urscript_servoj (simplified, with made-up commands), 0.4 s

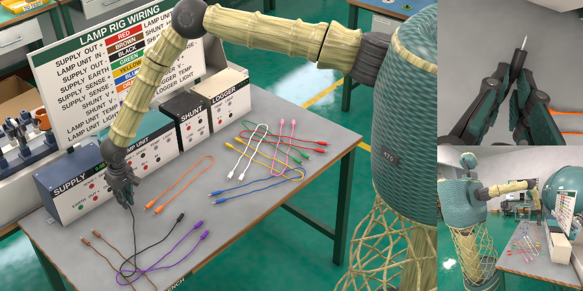R joints 108 44 11 77 -50 -35 76, 744 -631 831, 2 -6 -100, -96 -29 0, 13. Torso joints 805. Base. Camera 936 714 2064, -30 -73 -62, -89 44 -8
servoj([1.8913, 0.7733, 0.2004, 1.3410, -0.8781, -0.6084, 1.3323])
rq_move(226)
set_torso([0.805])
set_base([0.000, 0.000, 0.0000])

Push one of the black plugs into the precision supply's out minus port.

servoj([1.8917, 0.7711, 0.2004, 1.3418, -0.8761, -0.6094, 1.3335])
rq_move(254)
